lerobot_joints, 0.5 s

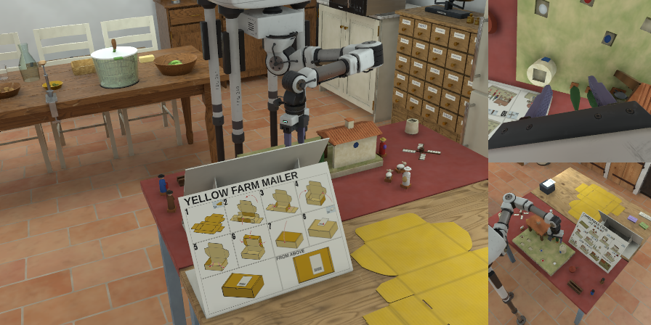R joints -41 98 88 123 82 87 69, 617 -148 125, -1 0 -100, -48 88 0, 70. Torso joints 632. Base. Camera 1953 -877 847, -82 33 -46, 40 92 -5
{"j1.pos": -40.7, "j2.pos": 98.4, "j3.pos": 88.3, "j4.pos": 123.2, "j5.pos": 81.9, "j6.pos": 86.7, "j7.pos": 69.1, "grip.pos": 64, "t1.pos": 631.8, "forward.pos": 0.0, "left.pos": 0.0, "turn_left.pos": 0.0}

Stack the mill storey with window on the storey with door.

{"j1.pos": -40.5, "j2.pos": 98.3, "j3.pos": 88.6, "j4.pos": 122.8, "j5.pos": 82.1, "j6.pos": 86.7, "j7.pos": 69.3, "grip.pos": 64, "t1.pos": 631.9, "forward.pos": -101.5, "left.pos": 36.5, "turn_left.pos": 0.1}
